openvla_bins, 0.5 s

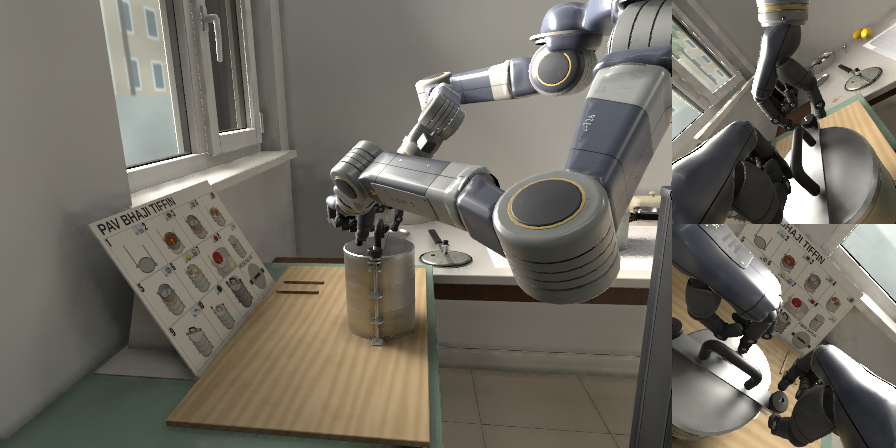R 92 2 937, 4 97 25, -98 -1 18, 18, tips 12 23 125, 17 67 125, 7 45 70, -10 42 63, -22 41 56. L 42 32 867, 1 82 57, 10 57 -82, 0, tips 21 -44 80, 17 -51 125, 6 -43 74, -10 -40 66, -22 -39 60. Base. Camera 429, -5 -97 -25

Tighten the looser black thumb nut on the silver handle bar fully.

129 129 128 128 128 128 44 128 129 128 128 128 128 129 128 129 128 127 129 128 127 130 128 128 128 128 128 128 0 128 128 128 128 129 127 128 128 128 128 128 128 128 128 128 128 128 128
